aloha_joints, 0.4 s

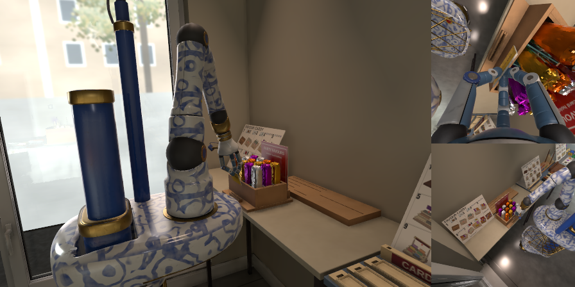R joints -53 12 -2 132 -23 29 70, 330 251 137, 25 0 -97, 97 0 25, 0, tips 0 -10 146, 6 4 146, -5 4 146. Torso joints 539. Base. Camera -127 -691 449, 37 91 -18, 92 -38 -5
[-0.919, 0.213, -0.039, 2.301, -0.399, 0.502, 1.226, 0.00, 0.000, -0.010, 0.146, 0.006, 0.004, 0.146, -0.005, 0.004, 0.146, 0.539, 0.000, 0.000, 0.000]

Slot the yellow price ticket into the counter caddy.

[-1.070, 0.331, -0.164, 2.352, -0.507, 0.340, 1.389, 0.00, 0.000, 0.001, 0.141, -0.006, -0.004, 0.138, 0.007, -0.004, 0.138, 0.540, 0.000, 0.000, 0.000]
